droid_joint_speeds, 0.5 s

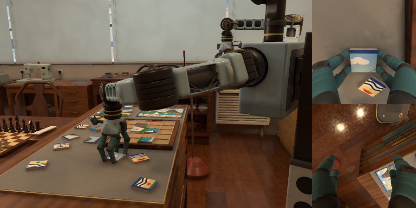R joints -6 120 14 100 -59 92 105, 412 -411 265, 0 0 -100, 0 100 0, 112, tips 19 -66 131, 19 66 131, -19 66 131, -19 -66 131. L joints 70 79 -81 105 -97 81 -49, 430 391 24, 0 0 -100, 25 -97 0, 54, tips 19 34 131, 19 -36 131, -19 -36 131, -19 34 131. Torso joints 702. Base. Camera -234 952 397, 63 -74 -22, -77 -64 -2

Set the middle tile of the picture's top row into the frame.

[0.01, 0.00, 0.00, 0.00, 0.00, 0.00, 0.00, 0.00, 0.000, 0.000, 0.000, 0.000, 0.000, 0.000, 0.000, 0.000, 0.000, 0.000, 0.000, 0.000, 0.04, 0.00, 0.04, 0.02, 0.03, 0.08, 0.02, 0.68, 0.000, -0.019, -0.004, 0.000, 0.028, -0.008, 0.000, 0.030, -0.008, 0.000, -0.030, -0.008, 0.000, 0.000, 0.000, 0.000]
